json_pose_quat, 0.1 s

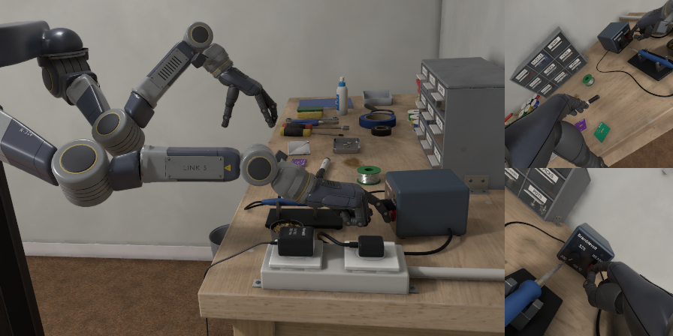R 828 -122 16, 36 6 -93, 92 15 36, 0, tips 33 78 95, 29 105 122, 5 40 64, -10 37 59, -22 38 54. L 560 194 149, 0 0 -100, -100 0 0, 96, tips 15 12 123, 21 -106 124, 4 -106 125, -13 -107 122, -28 -104 102. Camera 821 -990 461, -20 92 -34, 98 19 -7
{"right": {"position": [0.828, -0.122, 0.016], "rotation": [0.118, 0.635, 0.750, 0.140], "gripper": 0.000, "thumb": [0.033, 0.078, 0.095], "index": [0.029, 0.105, 0.122], "middle": [0.005, 0.040, 0.064], "ring": [-0.010, 0.037, 0.059], "little": [-0.022, 0.038, 0.054]}, "left": {"position": [0.560, 0.194, 0.149], "rotation": [0.000, 0.707, -0.707, -0.001], "gripper": 0.096, "thumb": [0.015, 0.012, 0.123], "index": [0.021, -0.106, 0.124], "middle": [0.004, -0.106, 0.125], "ring": [-0.013, -0.107, 0.122], "little": [-0.028, -0.104, 0.102]}}

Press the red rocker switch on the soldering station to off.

{"right": {"position": [0.829, -0.122, 0.016], "rotation": [0.117, 0.636, 0.750, 0.139], "thumb": [0.034, 0.078, 0.095], "index": [0.028, 0.111, 0.121], "ring": [-0.010, 0.037, 0.058], "little": [-0.021, 0.038, 0.054]}, "left": {"position": [0.561, 0.193, 0.148]}}
